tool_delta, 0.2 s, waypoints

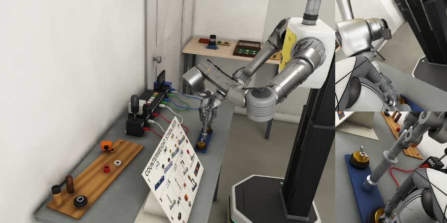R 231 833 1400, 0 100 -1, -91 -1 -42, 2, tips 16 36 134, 20 60 135, 7 48 68, -11 47 61. L 212 721 1326, 0 100 0, -68 0 -73, 3, tips 16 -36 134, 17 -63 135, 7 -47 79, -10 -43 71. Base. Camera 1703, 1 48 88, 100 -3 0

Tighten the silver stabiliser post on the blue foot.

R500499512501499500498t502520494i500482493m500500500r500500500 L500501500500500501497t504466484i507532483m500500497r500500497 B500499500
